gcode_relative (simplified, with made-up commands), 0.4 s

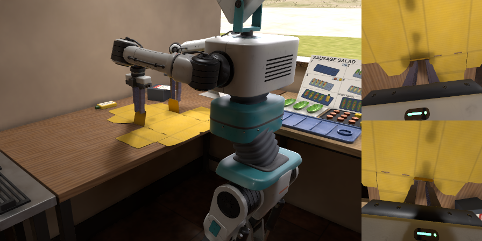R 580 -141 79, 0 0 -100, 100 7 0, 26. L 563 110 79, 0 0 -100, -100 -7 0, 26. Base. Camera -564 927 550, 67 -65 -36, -69 -72 0

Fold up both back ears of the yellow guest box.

T1 G91 G1 X-2.9 Y41.1 Z-35.6 A13.8 B0.8 C0.0 S25.8
T2 G91 G1 X3.0 Y-40.8 Z-36.2 A-13.7 B-0.5 C0.0 S26.1
